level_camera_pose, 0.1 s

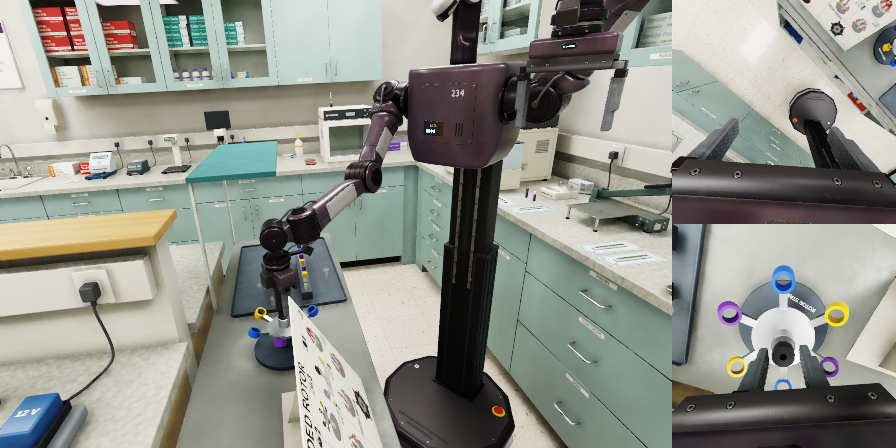R -168 550 823, 0 100 0, 59 0 -81, 37. L 354 76 599, 0 100 0, -72 0 70, 110. Base. Camera 684, -2 36 93, 100 5 0
R458638456500600500559500419037 L588519400500600500428500570110 B500500500

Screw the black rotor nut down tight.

R458638456500600500572500431037
